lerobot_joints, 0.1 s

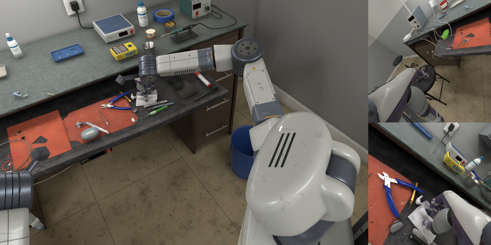R joints -50 114 43 88 70 -68 74, 581 -542 778, 0 0 -100, 64 -77 0, 15, tips 15 28 125, 21 58 126, 4 58 125, -12 60 121, -28 60 109. L joints 94 23 -66 86 59 -97 55, 634 75 907, 0 0 -100, -100 0 0, 96, tips 15 12 123, 21 -106 124, 4 -106 125, -13 -107 122, -28 -104 102. Torso joints 428. Base. Camera 161 234 1503, 22 -66 -72, -96 -27 -5
{"right_j1.pos": -49.6, "right_j2.pos": 113.5, "right_j3.pos": 43.0, "right_j4.pos": 88.2, "right_j5.pos": 69.9, "right_j6.pos": -68.5, "right_j7.pos": 74.2, "right_grip.pos": 16, "right_thumb_x.pos": 14.7, "right_thumb_y.pos": 27.8, "right_thumb_z.pos": 125.3, "right_index_x.pos": 21.0, "right_index_y.pos": 57.6, "right_index_z.pos": 125.9, "right_middle_x.pos": 4.2, "right_middle_y.pos": 58.5, "right_middle_z.pos": 125.4, "right_ring_x.pos": -12.2, "right_ring_y.pos": 60.4, "right_ring_z.pos": 121.4, "right_little_x.pos": -27.9, "right_little_y.pos": 59.8, "right_little_z.pos": 109.4, "left_j1.pos": 94.4, "left_j2.pos": 22.9, "left_j3.pos": -65.9, "left_j4.pos": 85.9, "left_j5.pos": 59.4, "left_j6.pos": -96.8, "left_j7.pos": 54.8, "left_grip.pos": 100, "left_thumb_x.pos": 15.1, "left_thumb_y.pos": 12.0, "left_thumb_z.pos": 123.1, "left_index_x.pos": 21.1, "left_index_y.pos": -105.7, "left_index_z.pos": 124.2, "left_middle_x.pos": 4.0, "left_middle_y.pos": -106.2, "left_middle_z.pos": 125.3, "left_ring_x.pos": -12.5, "left_ring_y.pos": -106.9, "left_ring_z.pos": 121.5, "left_little_x.pos": -28.1, "left_little_y.pos": -104.4, "left_little_z.pos": 102.2, "t1.pos": 427.6, "forward.pos": 0.0, "left.pos": 0.0, "turn_left.pos": 0.0}

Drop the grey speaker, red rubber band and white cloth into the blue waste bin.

{"right_j1.pos": -50.0, "right_j2.pos": 113.7, "right_j3.pos": 42.8, "right_j4.pos": 88.0, "right_j5.pos": 69.7, "right_j6.pos": -68.1, "right_j7.pos": 74.5, "right_grip.pos": 0, "right_thumb_x.pos": 14.7, "right_thumb_y.pos": 29.2, "right_thumb_z.pos": 124.2, "right_index_x.pos": 21.0, "right_index_y.pos": 50.6, "right_index_z.pos": 125.9, "right_middle_x.pos": 4.2, "right_middle_y.pos": 53.5, "right_middle_z.pos": 125.4, "right_ring_x.pos": -12.2, "right_ring_y.pos": 56.4, "right_ring_z.pos": 121.4, "right_little_x.pos": -27.9, "right_little_y.pos": 53.8, "right_little_z.pos": 109.4, "left_j1.pos": 94.4, "left_j2.pos": 22.7, "left_j3.pos": -65.9, "left_j4.pos": 85.7, "left_j5.pos": 59.3, "left_j6.pos": -96.8, "left_j7.pos": 54.7, "left_grip.pos": 100, "left_thumb_x.pos": 15.1, "left_thumb_y.pos": 12.0, "left_thumb_z.pos": 123.1, "left_index_x.pos": 21.1, "left_index_y.pos": -105.7, "left_index_z.pos": 124.2, "left_middle_x.pos": 4.0, "left_middle_y.pos": -106.2, "left_middle_z.pos": 125.3, "left_ring_x.pos": -12.5, "left_ring_y.pos": -106.9, "left_ring_z.pos": 121.5, "left_little_x.pos": -28.1, "left_little_y.pos": -104.4, "left_little_z.pos": 102.2, "t1.pos": 427.3, "forward.pos": 0.1, "left.pos": 0.1, "turn_left.pos": 0.0}
